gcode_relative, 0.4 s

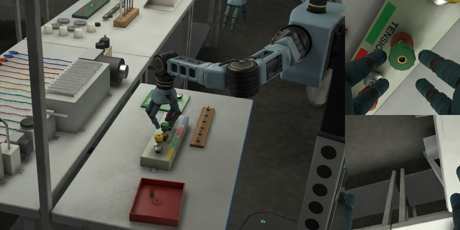R 426 -204 285, 0 0 -100, 0 100 0, 112, tips 19 -66 131, 19 66 131, -19 66 131, -19 -66 131. L 408 431 104, 1 0 -100, 63 77 0, 33, tips 19 24 131, 19 -25 131, -19 -24 131, -19 24 131. Base. Camera -331 1830 981, 40 -79 -47, -88 -48 6

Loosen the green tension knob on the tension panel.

T2 G91 G1 X-16.5 Y-4.0 Z0.5 A-0.1 B-0.1 C-51.4 S32.6
